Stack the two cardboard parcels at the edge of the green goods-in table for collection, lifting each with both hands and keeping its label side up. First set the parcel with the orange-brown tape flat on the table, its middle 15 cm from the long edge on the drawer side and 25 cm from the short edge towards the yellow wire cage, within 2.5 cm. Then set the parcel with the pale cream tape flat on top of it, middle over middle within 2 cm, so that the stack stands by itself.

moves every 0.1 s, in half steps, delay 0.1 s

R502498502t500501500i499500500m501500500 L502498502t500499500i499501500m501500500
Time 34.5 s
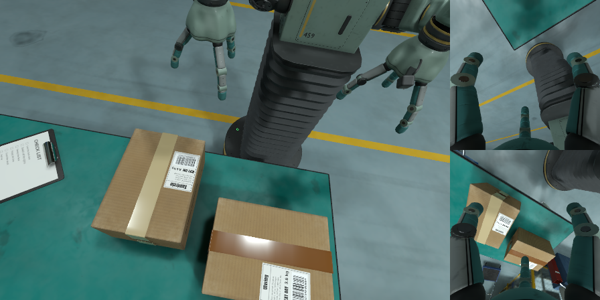C559 R503584353500600500599500484142t500418647i571541647m429541647e478528419 L601586338500600500401500516142t500582647i571459647m429459647e669541352

R496508513496498501500t500509500i492496500m508496500 L499512494500502500500t500491500i492505500m508505500
R485526527492496501500t500512500i490494500m510494500 L493536483498508502500t500488500i490506500m510506500
R465546541484494503500t500511500i491494500m509494500 L479564473499518504500t500489500i490506500m510506500
R439562548478492504500t500508499i491495499m509495499 L463584466497528509500t500492500i491505500m509505500
R421572545474490503500t500506500i491495500m509495500 L449596465496536511500t500494500i490505500m510506500
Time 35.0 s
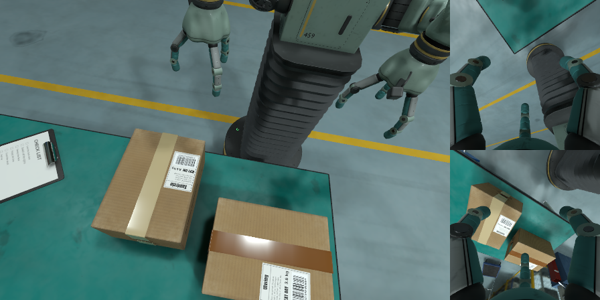C559 R499589357499600494599500486123t500430647i560535647m440535647e474532424 L599593335499600500402499522123t500570647i560465647m440465647e668545350

R405574537470490501500t500505500i491495500m509495500 L439598466496540513500t500495500i490505500m510506500
R399572526467490500500t500506500i496498500m504498500e433620591 L432594472495542517500t500495500i496502500m503502500
R396568519465492500500t500507500i496498500m504498500e443632590 L426590475495542519500t500493500i497502500m504502500
R394568511465492498500t500507500i497498500m503498500 L423586479496540521500t500492500i497502500
R393566503465494498500t500502501i491495500m509495500 L420584482496540523500t500501500i494504500m506503500
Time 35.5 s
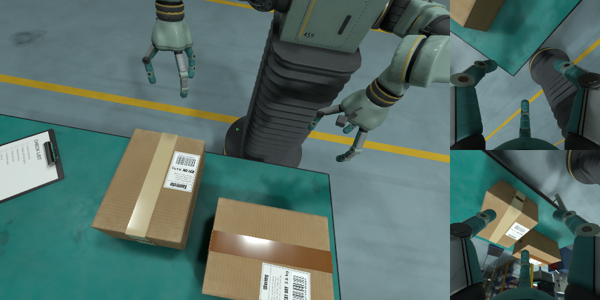C559 R476606362500595469600498494101t500441647i550529647m450529647e457560448 L583615328487599499415489552101t500559647i550471647m450471647e659563343

R392566497463494497500t500499500i498499500m502499500 L416580485494538525500t500493501i483510499m517510499
R391566493463496497500t500502500 L412578485495536527500t500500499i499500500m501500500
R392568489460498495500t500508499i492495499m508495499 L406576488493534530500t500489499i491505499m509505499
R393570483460500493500t500503500i502501500m498501500 L405574491493534530500t500500499i508495500m492495500
R396572476460500493500i502501500m498501500 L403570491492532532500t500501500m494497500
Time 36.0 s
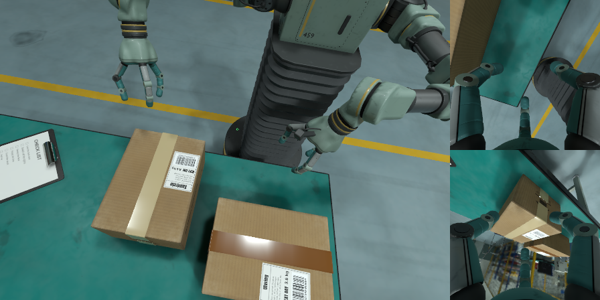C559 R455619360505585447600493498088t500446647i544526647m456526647e455583459 L565631325470595502433478571083t500553646i541476647m459476647e652577341

R401574471462500493500e507544515 L401568493490530534500
R420564472468500494500e502516500 L416556495491524530500
R443546478477502496500 L436540497492518524500
R464530482486502499500 L457526498493512518500
R475522484490502500500e494470481 L467518500495508515500
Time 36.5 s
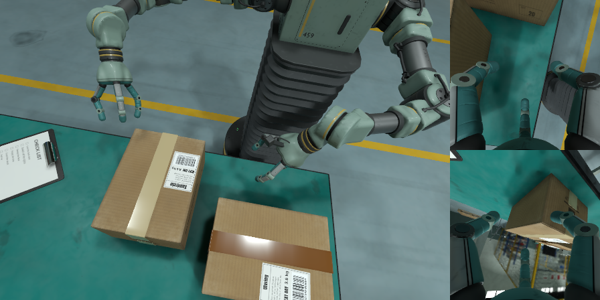C559 R437634353510569429599487501095t500445647i548528647m452528647e456593462 L545644323451587504454470584095t500556647i548472647m452472647e642594343

R477520488490502500500e494466481 L469516499496506513500
R474522490489502498500e496484480 L469516499496508511500
R472526489e502524477 L465518500494508513500
R474532482494502499500e506566466 L457522500493510516500
R479540471e512588453 L451522499493510518500
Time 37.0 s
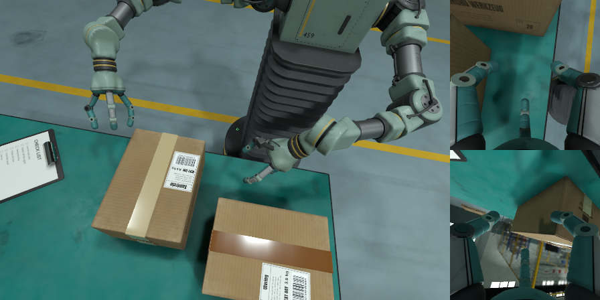C559 R430639349509565424599486501095t500445647i548528647m452528647e455593457 L537648322443582504462470587096t500556647i548472647m452472647e637600344

R482546467e514588441 L447524499493510519500
R482552457 L439526499490510522500
R486558448 L431530498489512526500
R498562443 L426526497487512527500
R508556446 L431522498486510525500
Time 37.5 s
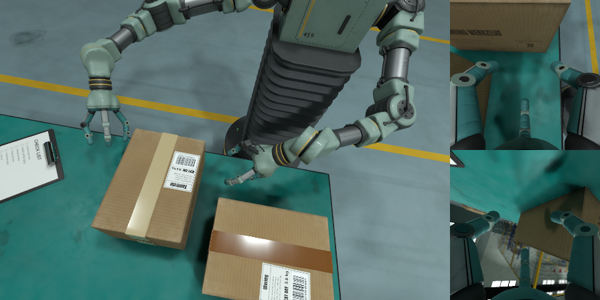C559 R426652339510564424599486501095t500445647i548528647m452528647e459610444 L523654322431572505475470592096t500556647i548472647m452472647e628609349

R514546455 L440514497488506523500
R518534464 L453510498489506518500
R516522477 L469504499
L484500503495502507500
hold
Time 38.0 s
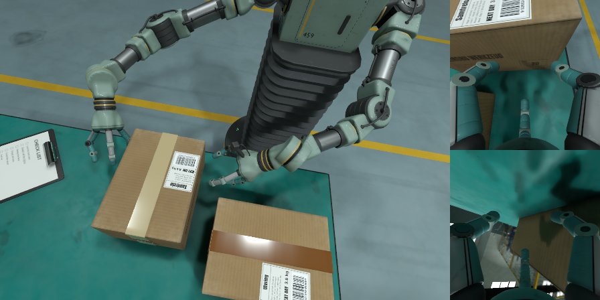C559 R429660331509564424599486501095t500445647i548528647m452528647e462615436 L513656321423564503482474595096t500556647i548472647m452472647e620614354

hold
hold
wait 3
R505494505 L505494503
R505492505 L507492505
R505492505
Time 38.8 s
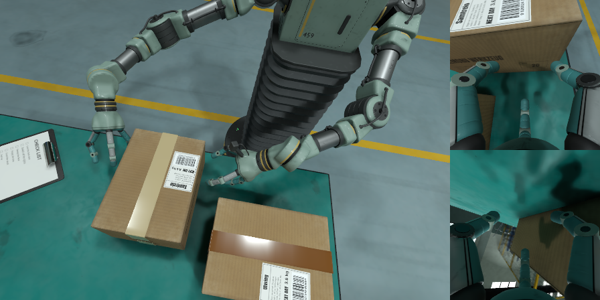C559 R429659331509564424599486501095t500445647i548528647m452528647e462615436 L513656321423563503482474595096t500556647i548472647m452472647e620614354

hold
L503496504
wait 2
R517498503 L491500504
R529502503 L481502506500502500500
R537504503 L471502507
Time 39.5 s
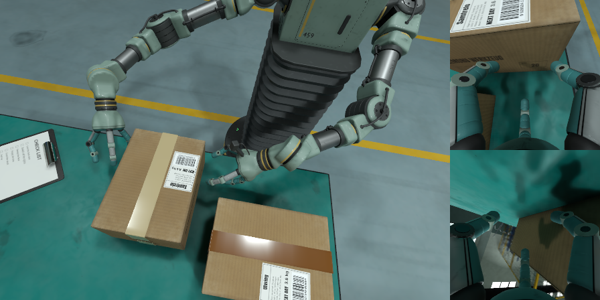C559 R430659332509564424599486500095t500445647i548528647m452528647e462615437 L512656321423563503482474595096t500556647i548472647m452472647e619614354

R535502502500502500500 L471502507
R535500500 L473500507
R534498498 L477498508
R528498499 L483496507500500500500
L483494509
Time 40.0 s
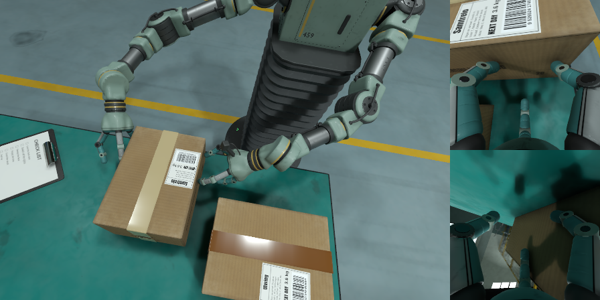C559 R435660332508564424599487499093t500445647i549524647m452525647e461615441 L506657322423564504483474595095t500557646i547472646m452472647e612613357

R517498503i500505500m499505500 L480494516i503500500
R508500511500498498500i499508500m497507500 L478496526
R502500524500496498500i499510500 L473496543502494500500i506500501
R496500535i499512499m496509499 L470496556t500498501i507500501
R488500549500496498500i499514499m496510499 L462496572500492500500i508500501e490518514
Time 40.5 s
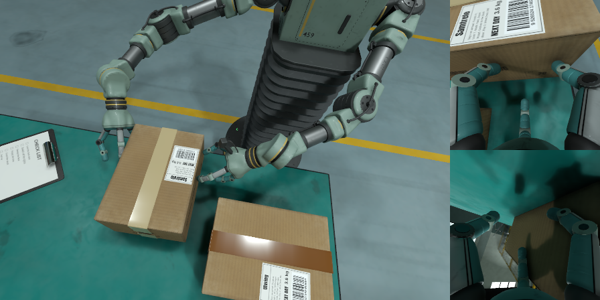C559 R435660335509564424599487501091t500444647i549520647m452520647e460614444 L505657325423564504483474595094t500557646i544472646m452472647e612614357

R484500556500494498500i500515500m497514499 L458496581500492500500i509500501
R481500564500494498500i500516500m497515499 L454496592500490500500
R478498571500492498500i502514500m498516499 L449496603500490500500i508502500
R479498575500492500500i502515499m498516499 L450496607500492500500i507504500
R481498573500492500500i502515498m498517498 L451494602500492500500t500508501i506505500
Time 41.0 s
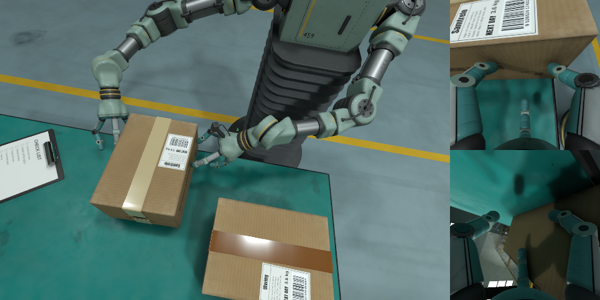C559 R428660347512564424599487505093t500444647i548524647m450522647e459611452 L498657340423564500478474594093t500549646i549468647m452472647e612617359

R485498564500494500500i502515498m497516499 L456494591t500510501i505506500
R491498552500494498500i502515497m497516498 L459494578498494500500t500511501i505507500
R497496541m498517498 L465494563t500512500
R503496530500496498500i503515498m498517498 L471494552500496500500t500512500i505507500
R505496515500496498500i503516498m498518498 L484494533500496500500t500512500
